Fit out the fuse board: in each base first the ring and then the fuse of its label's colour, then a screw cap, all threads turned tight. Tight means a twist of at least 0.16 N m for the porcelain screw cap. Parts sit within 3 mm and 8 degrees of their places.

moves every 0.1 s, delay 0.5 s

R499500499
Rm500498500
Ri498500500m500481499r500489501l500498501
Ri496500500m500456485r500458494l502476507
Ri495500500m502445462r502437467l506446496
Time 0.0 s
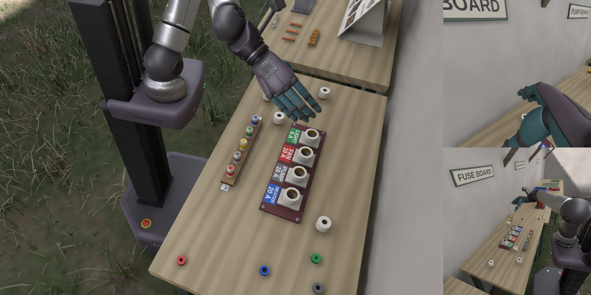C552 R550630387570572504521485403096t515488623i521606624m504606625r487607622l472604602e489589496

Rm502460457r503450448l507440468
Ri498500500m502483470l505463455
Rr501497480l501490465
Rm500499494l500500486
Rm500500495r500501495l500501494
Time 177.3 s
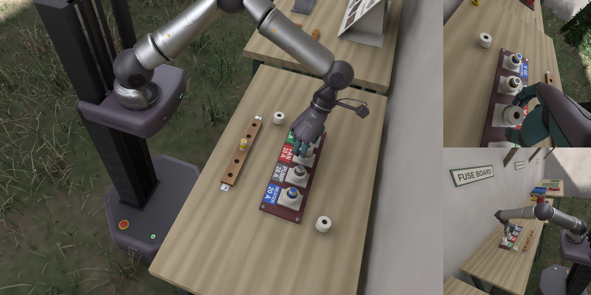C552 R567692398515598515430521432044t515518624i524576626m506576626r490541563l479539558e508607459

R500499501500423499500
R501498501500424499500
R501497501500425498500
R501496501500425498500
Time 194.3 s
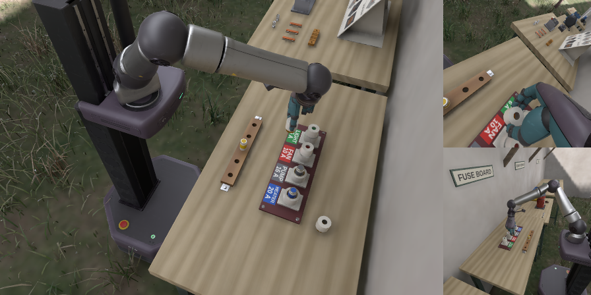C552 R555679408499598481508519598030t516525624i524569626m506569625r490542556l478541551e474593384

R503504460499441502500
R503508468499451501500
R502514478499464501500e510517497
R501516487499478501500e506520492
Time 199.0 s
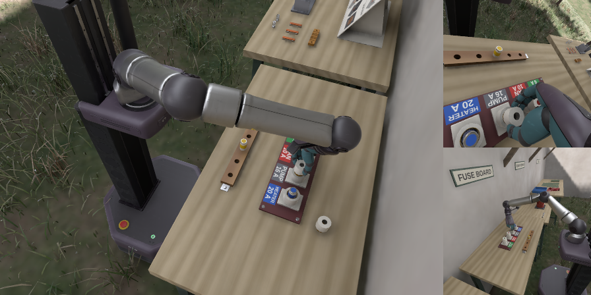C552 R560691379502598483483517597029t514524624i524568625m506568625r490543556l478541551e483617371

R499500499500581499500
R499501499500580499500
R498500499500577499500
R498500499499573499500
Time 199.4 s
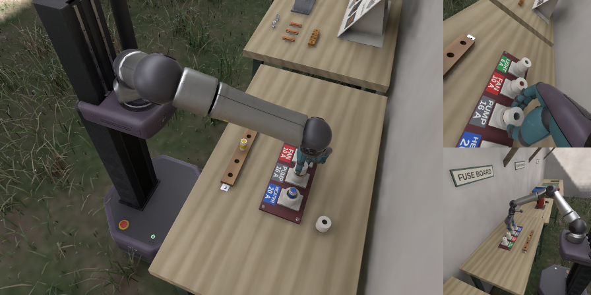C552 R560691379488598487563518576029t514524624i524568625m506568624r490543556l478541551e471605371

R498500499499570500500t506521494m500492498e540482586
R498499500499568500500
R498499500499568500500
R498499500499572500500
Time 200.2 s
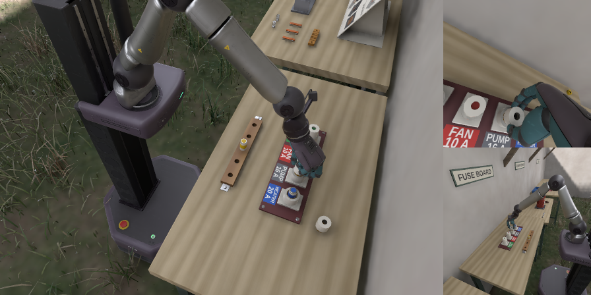C552 R560692379488598513573518434029t515524624i524568625m506568624r490543556l478541551e480580414

R498500502500580501500
R499500503500581501500
R499500503501581501500
R499500503501581501500
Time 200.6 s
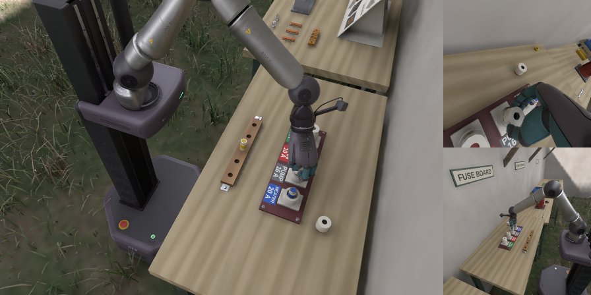C552 R559692379501598518502518402029t515524624i524569625m506568625r490543556l478541551e491584433

R500500503501580501500
R500500503502580500500
R500500502502575500500
R500500502502560500500e510521481
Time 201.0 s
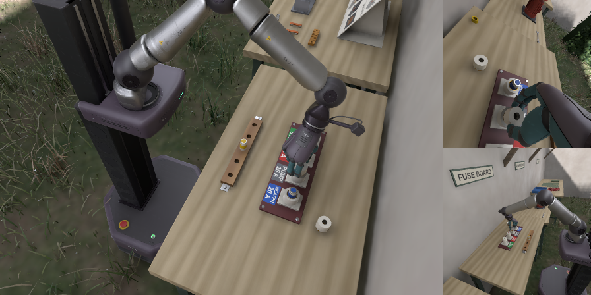C552 R559692379514598511427517434029t515524624i523569625m506569625r490543556l478541551e503595438

R499500501502545501500e516529503
R499500501501530500500e520535519
R500499501
R500499501500508499500
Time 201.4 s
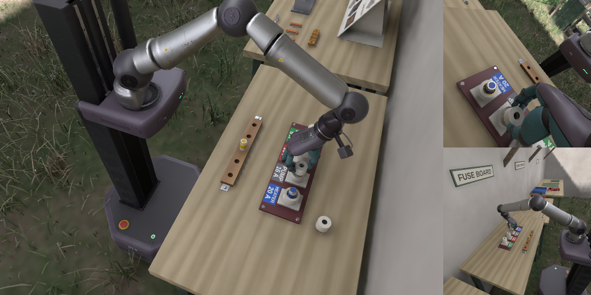C552 R560692379517598496402517513029t515525624i524569625m507569625r490543556l478541551e511607431

hold
Rt503515497i499490498m499494499
Rt502516496m499494498
hold
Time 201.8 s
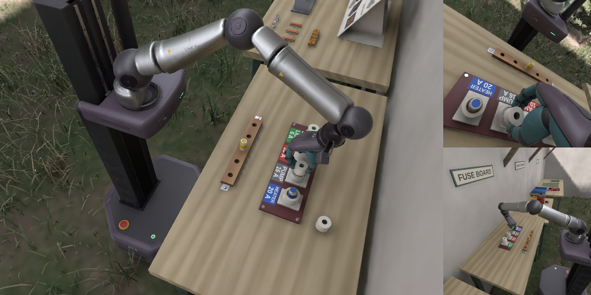C552 R560692379513599490420516558029t515525624i524569625m507569625r490543556l478541551e515614429

R499500500500498500500t501510498i499493499m500496499
R499500500500495500500t500502500i500499500m500499500
R499500500500488500500t500498500i500502500m500502500e502504506
R499500499500476500500t500496500i500504500m500504500
R498500499500462499500t500494500i500506500m500506500r500499501l500499501
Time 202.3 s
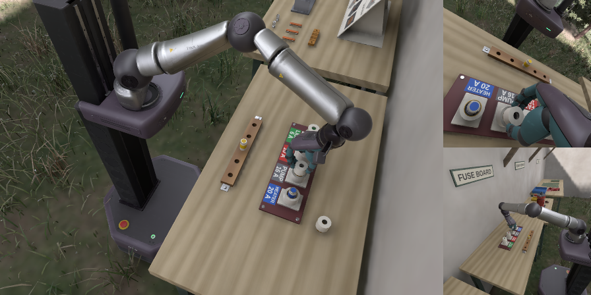C552 R560692379513599489423517562030t516525624i524569625m506569625r490543556l478541551e517618432

R498500499500445499500t499495500m500505500r500499502l501498503
R498499499500433499500i500502499r500498506l500498505
R499498498499426500500t499499500r500499504
R499498498499422500500r500499507e486477542
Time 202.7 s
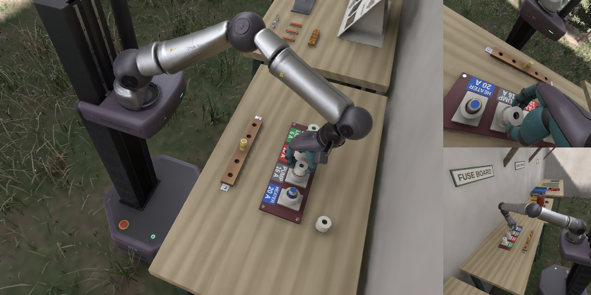C552 R560692379513599490419517556033t516523624i524572626m506570625r490543556l478541551e517618432

R499498498499421500500l501500502
R499499498499421501500r500499503
R499499498499421501500r500500501l500500502
R500499499500421500500l500500502
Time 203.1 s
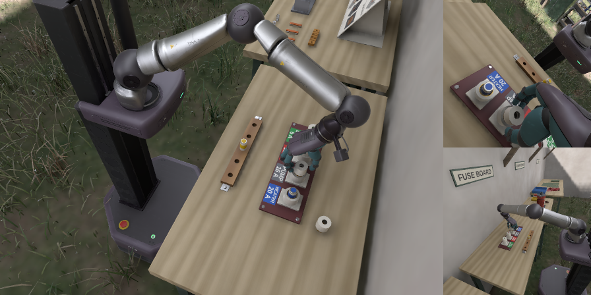C552 R560692379518598500402518504043t516518624i524576625m506576625r490541560l478539555e516617439

R500499499500421500500
R501499500500421500500
R501500500499421499500l500500501
R501499501500422499500
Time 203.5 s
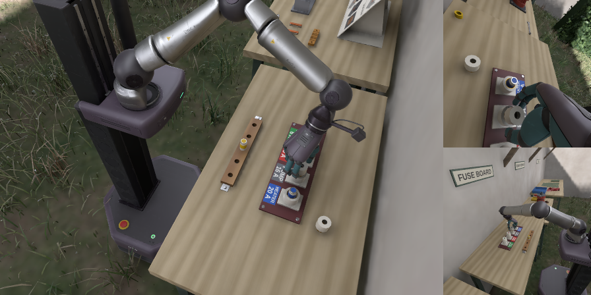C552 R560692379513598513431518430044t515517624i524576625m506576625r490540565l479539557e511608451

R501498501500425499500
R501497501500428499500
R501496501500430498500
R500496501500431498500
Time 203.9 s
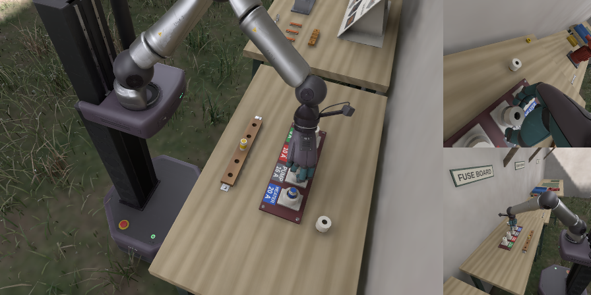C552 R560692379498598519507519402044t515517624i524576625m506576625r490540566l479539559e501594450

R500496501500429498500
R500496501501426498500
R500497501501423499500
R500496501502422499500
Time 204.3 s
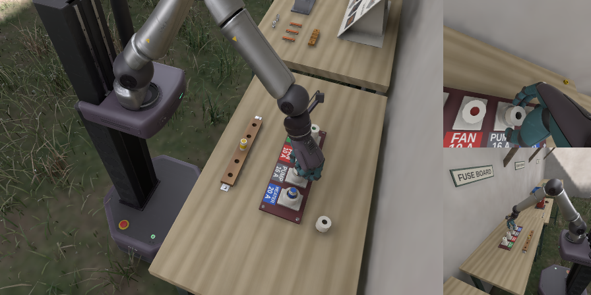C552 R559693380483598513575521437044t515517624i524576625m506576625r490540566l478539560e489583430

R499497501502421499500e501535449
R498497501502421499500
R497498500501421499500
R496499500501422500500
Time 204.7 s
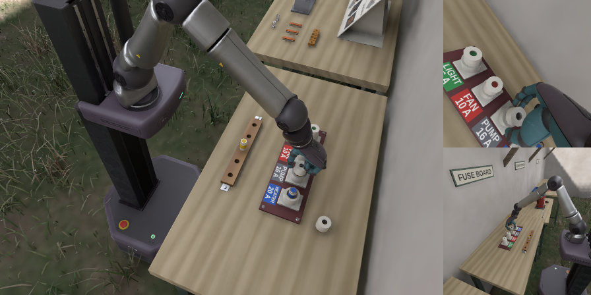C552 R559693380479598498597521507044t515517624i524576625m506576625r490540566l478539560e479582406

R496500500500422500500
R496500500500422500500
R497499500500421500500
R497499499500421501500
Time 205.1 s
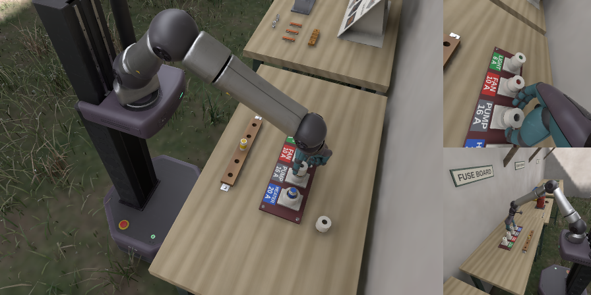C552 R560692380488598484559521578044t515517624i524576625m506576625r490540566l478539560e478592388

R497499499499421501500
R497499499499422501500
R498499499499432501500e511505508
R498500500500447501500e501515490
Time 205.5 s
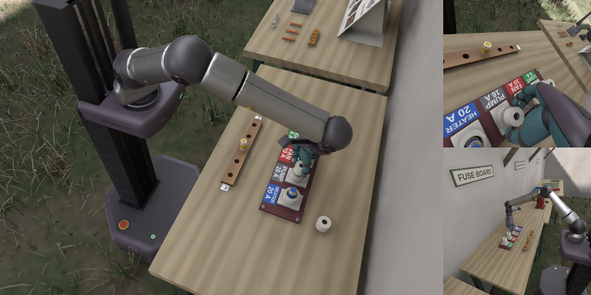C552 R560692379505598480482521596044t515517624i524576625m506576625r490540566l478539560e485603383

R499500500500463501500e493527474
R499499499500478500500e492527473
hold
hold
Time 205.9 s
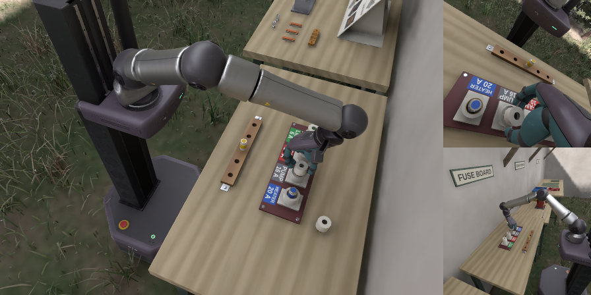C552 R560692379517598488422521558044t515517624i524576625m506576625r490540566l478539560e492608386

hold
hold
hold
R499500500500504500500t500508500i500493500m500492500
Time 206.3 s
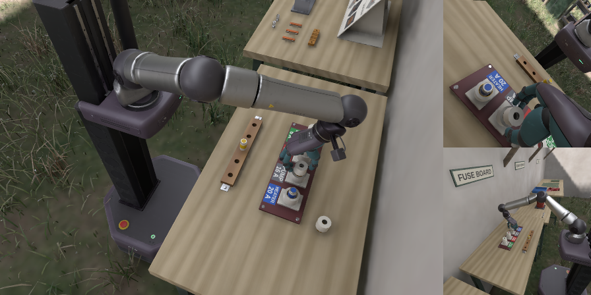C552 R559692379520598498403520512044t515517624i524576625m506576625r490540566l478539560e492613381

R499500501500509500500t500503500i500499500m500499500
R499500501500521500500t500509499i499496500m500496499r500500499l501500498
R500499501500534500500t500504500i500496500m500495500r500500501l501500500
R500499501500550500500t500499500i500496500m500496500
R500499501500564500500t501500500i500501500m500501500l500500501
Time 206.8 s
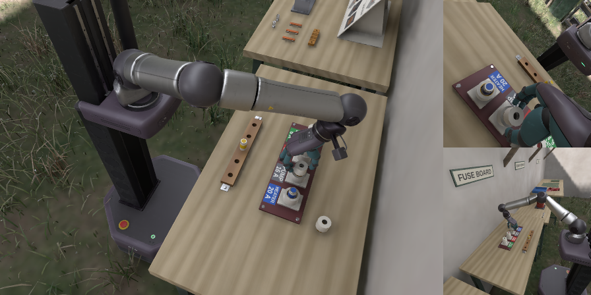C552 R559692379521598498403521510044t515517624i524576625m506576625r490540566l478539560e491615379

R500500501500573499500t502509499i499498500m500498499r500500499l500500499
R501500501500577499500t502517496i499493499m500493498r500500497l500500497e474491485
R501499502500578500500t502521494i499490498m500490497
R501499501501579500500r500500497l501500497
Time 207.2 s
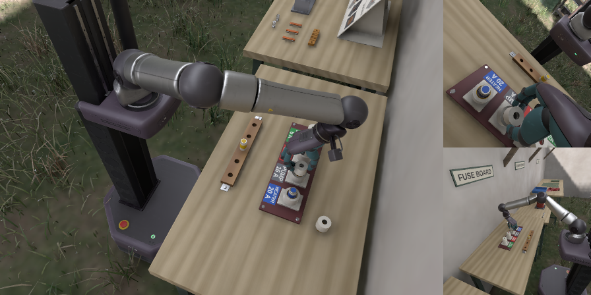C552 R560692379520598494406521527033t514523624i524571625m506570625r490540565l479539559e491616379

R501499501501579500500t503520494i499489497m500490497r500500497
R501499501501579499500l501501498
R501499500500579499500r499500497l500500498
R501499500500579499500i498490498l500500498
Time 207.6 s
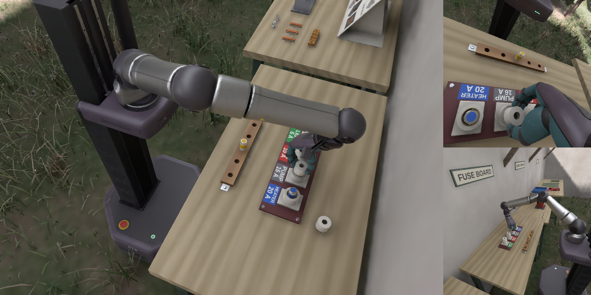C552 R560692379512598482447522582031t514525624i524571625m506570625r490540565l479539558e487615375

R500499500500579499500t504521494r500500497l500500498
R500499499500579499500
R499499499499579500500
R499499499499579500500r500501498l500501499
